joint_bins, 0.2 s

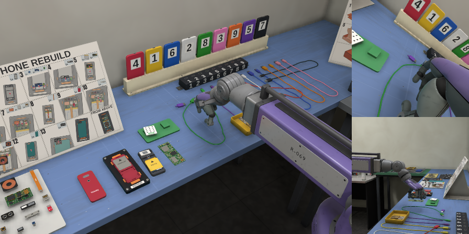R joints 43 88 26 -6 -52 10, 504 -419 54, 0 0 -100, 63 -78 0, 21, tips 17 20 105, 17 76 105, 6 36 87, -9 32 78, -18 32 70. Torso joints 592. Base. Camera 363 553 851, 18 -75 -63, -96 -26 3

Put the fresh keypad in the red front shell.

108 129 143 83 108 207 55 128 128 128 128 128 128 128 128 128 128 128 128 128 128 128 128 128 128 128
